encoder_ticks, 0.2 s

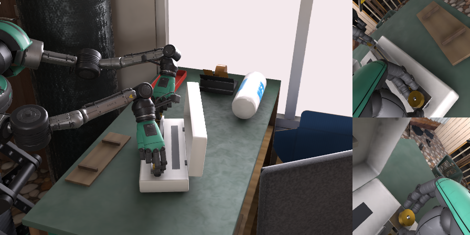R joints 89 6 -78 54 41 -105 105, 649 -93 87, -1 0 -100, 44 -90 -1, 31, tips 14 23 124, 24 69 125, 6 68 125, -10 41 57, -22 41 51. L joints 73 23 -28 48 75 -106 -85, 602 215 89, -1 0 -100, 18 98 0, 30, tips 16 -25 124, 24 -71 125, 5 -69 125, -10 -41 57, -22 -41 52. Torso joints 220. Base. Camera 854 -1092 847, -12 85 -50, 99 14 -1
3065,2117,1155,2658,2516,857,3240,31,14,23,124,24,69,125,6,68,125,-10,41,57,-22,41,51,2882,2304,1724,2590,2902,841,1078,30,16,-25,124,24,-71,125,5,-69,125,-10,-41,57,-22,-41,52,220,0,0,2048

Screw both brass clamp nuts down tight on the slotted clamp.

3057,2255,1133,2864,2528,993,3048,36,15,21,124,23,72,126,6,72,125,-10,40,63,-21,40,55,2740,2375,1792,2840,2866,974,1410,35,16,-22,125,24,-72,125,6,-72,125,-10,-40,62,-21,-39,56,221,0,0,2048
